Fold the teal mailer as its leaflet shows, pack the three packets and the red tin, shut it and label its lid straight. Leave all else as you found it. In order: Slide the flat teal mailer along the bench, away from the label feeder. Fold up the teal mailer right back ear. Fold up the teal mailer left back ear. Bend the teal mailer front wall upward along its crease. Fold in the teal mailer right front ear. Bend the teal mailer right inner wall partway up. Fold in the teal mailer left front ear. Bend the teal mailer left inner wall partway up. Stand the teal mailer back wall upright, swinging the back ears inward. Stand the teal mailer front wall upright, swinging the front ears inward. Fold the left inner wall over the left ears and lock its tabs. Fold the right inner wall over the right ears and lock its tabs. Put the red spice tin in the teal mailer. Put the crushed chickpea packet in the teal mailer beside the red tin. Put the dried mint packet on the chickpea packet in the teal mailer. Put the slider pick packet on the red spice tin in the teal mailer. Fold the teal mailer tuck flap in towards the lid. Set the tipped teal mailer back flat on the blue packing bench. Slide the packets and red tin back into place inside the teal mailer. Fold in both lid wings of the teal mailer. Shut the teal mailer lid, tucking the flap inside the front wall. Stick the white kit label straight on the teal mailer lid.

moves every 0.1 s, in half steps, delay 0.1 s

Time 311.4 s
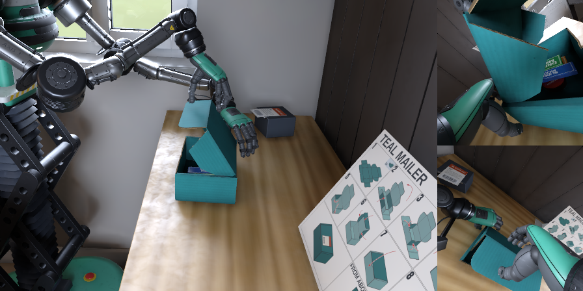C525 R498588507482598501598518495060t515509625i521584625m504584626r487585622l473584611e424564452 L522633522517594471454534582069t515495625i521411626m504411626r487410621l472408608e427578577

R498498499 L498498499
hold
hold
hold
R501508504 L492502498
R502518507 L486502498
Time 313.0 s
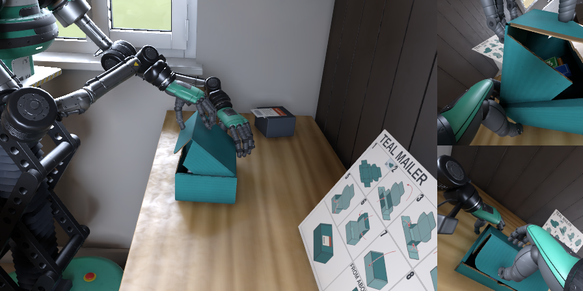C525 R492606509519598499598481495061t515508625i521584625m504585625r487585622l473584611e409578442 L519634522517594470454534582070t515495625i521411625m504411626r487410621l472408608e425580579

R513524498t500502500
R517518499500500500500
R513510498499500502500 Li501501500
hold
hold
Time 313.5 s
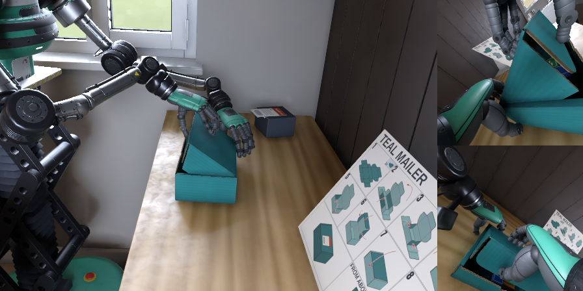C525 R495610509522598499597478495061t515508624i521584625m504585625r487585622l473584611e407579442 L519634522517594470454534582070t515495625i521411625m504411626r487410621l472408608e425580579

Rt501503500 Li501500500
R500504500499500498500
R498512501500500487500e492504491
R493522502499500477500t500504500 Li502501500
R487526502498500472500
R484524504499500477500m501499500
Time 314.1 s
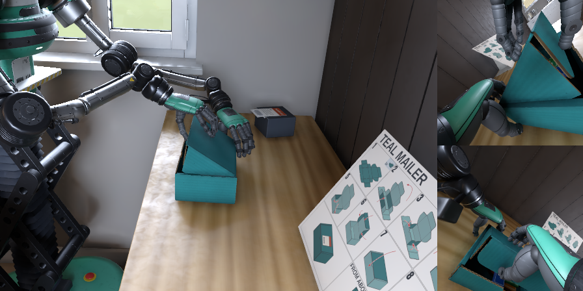C525 R495612509530596498595470495061t515509624i521585625m503585625r487585622l473584611e406580441 L519634522517594470454534582070t515495625i521411625m504411626r487410621l472408608e425580579

R485518502500500500500
R487508502501500523500t501503500
R489506503502500534500i500498500
R493510502503500537500t501505500m500498500r500496500l500502499 Li500500501
R496512501503500537500t500508500i500495500m500496500l500499499
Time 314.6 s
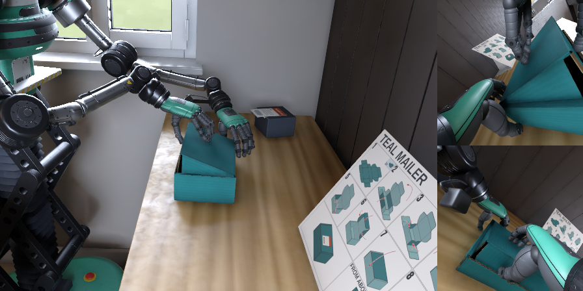C525 R491616509523597499597477495062t515510624i521586625m504588626r487585622l473584611e404581441 L519634522517594470454534582069t515495625i522411625m504411626r487410621l472408608e425580579

R498514501502498536500l499499498 Li499500500
R500514500502498534500t500508499i500495500m500495499r500498500l499500498
R500514500501500530500t500506499i500497500r500498500e524484516
R500514500502500521500t500504500m500495500r500498500l500500499
R500512500501500511500t500492500i500501500r500504500l500505500
